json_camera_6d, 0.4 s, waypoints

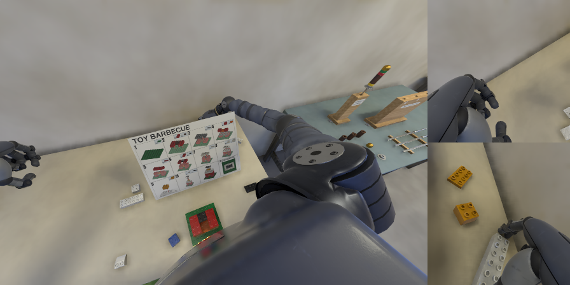R -29 -93 871, 0 60 80, -93 -30 22, 96, tips 15 -12 123, 24 106 124, 7 106 125, -10 41 65, -21 39 60. L -446 75 358, 1 61 80, 40 73 -56, 12, tips 18 -28 106, 17 -66 108, 6 -44 74, -10 -40 66, -22 -39 59. Base. Head -37 53. Camera 663, 0 -60 -80
{"right": {"position": [-0.029, -0.093, 0.871], "rotation": [-0.375, 0.739, -0.560, -0.927, -0.302, 0.223], "gripper": 0.096, "thumb": [0.015, -0.012, 0.123], "index": [0.024, 0.106, 0.124], "middle": [0.007, 0.106, 0.125], "ring": [-0.010, 0.041, 0.065], "little": [-0.021, 0.039, 0.060]}, "left": {"position": [-0.446, 0.075, 0.358], "rotation": [0.916, -0.323, 0.239, 0.401, 0.728, -0.556], "gripper": 0.012, "thumb": [0.018, -0.028, 0.106], "index": [0.017, -0.066, 0.108], "middle": [0.006, -0.044, 0.074], "ring": [-0.010, -0.040, 0.066], "little": [-0.022, -0.039, 0.059]}, "base": [0.000, 0.000, 0.000], "head": [-0.640, 0.926]}

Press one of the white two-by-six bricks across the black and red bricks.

{"right": {"position": [-0.030, -0.091, 0.873], "rotation": [-0.375, 0.739, -0.559, -0.927, -0.302, 0.222], "gripper": 0.079, "thumb": [0.015, -0.007, 0.124], "index": [0.024, 0.096, 0.125], "middle": [0.007, 0.100, 0.125], "ring": [-0.010, 0.041, 0.065], "little": [-0.021, 0.039, 0.059]}, "left": {"position": [-0.446, 0.075, 0.358], "rotation": [0.916, -0.322, 0.239, 0.401, 0.728, -0.556], "gripper": 0.012, "thumb": [0.018, -0.029, 0.105], "index": [0.017, -0.066, 0.108], "middle": [0.006, -0.044, 0.074], "ring": [-0.010, -0.040, 0.066], "little": [-0.021, -0.039, 0.059]}, "base": [0.000, 0.000, 0.000], "head": [-0.638, 0.925]}
